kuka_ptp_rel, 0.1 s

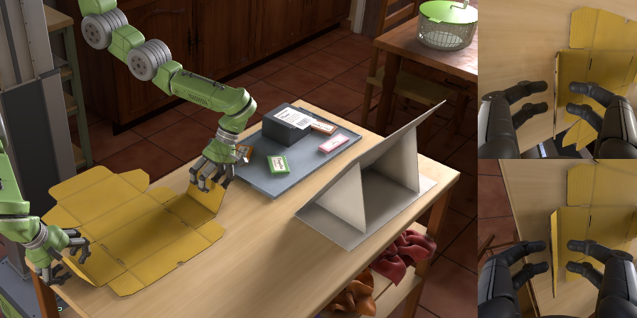R joints 20 14 37 43 71 -126 -60, 558 -252 40, 2 45 -89, 3 89 45, 28, tips 18 -23 131, 18 21 131, -18 21 131, -18 -22 131. L joints 9 12 48 29 65 -116 118, 575 165 40, -2 -46 -89, -3 -89 46, 29, tips 18 23 131, 18 -22 131, -18 -22 131, -18 21 130. Torso joints 757. Base. Camera 1498 -717 1068, -55 60 -59, 73 69 3

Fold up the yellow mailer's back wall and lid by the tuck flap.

R: GRIP(21.5)
R: SET_thumb({thumb_x 0.0, thumb_y 2.4, thumb_z 0.0})
R: SET_index({index_x 0.0, index_y -1.5, index_z 0.0})
R: SET_middle({middle_x 0.0, middle_y -1.5, middle_z 0.0})
R: SET_ring({ring_x 0.0, ring_y 1.5, ring_z 0.0})
L: GRIP(21.9)
L: SET_thumb({thumb_x 0.0, thumb_y -2.3, thumb_z 0.0})
L: SET_index({index_x 0.0, index_y 1.5, index_z 0.0})
L: SET_middle({middle_x 0.0, middle_y 1.5, middle_z 0.0})
L: SET_ring({ring_x 0.0, ring_y -1.4, ring_z 0.0})
